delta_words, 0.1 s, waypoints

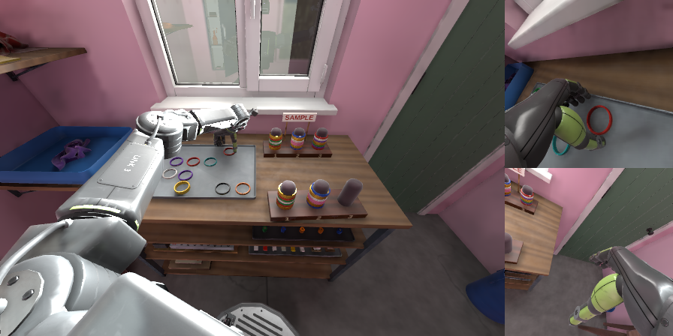R 520 156 162, 0 100 0, 39 0 92, 96, tips 15 -12 123, 21 106 124, 4 106 125, -13 107 122, -28 104 102. L -114 471 656, 0 100 0, 71 0 -70, 75, tips 15 -2 125, 21 -92 125, 4 -92 125, -13 -92 122, -28 -92 108. Base. Head 23 43. Camera 511, 0 68 73, 100 0 0

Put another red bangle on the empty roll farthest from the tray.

R away 1 L right 1 down 4 tipaway 0 close 5t500496500i500506500m500505500r500504500l500505501 B500499500
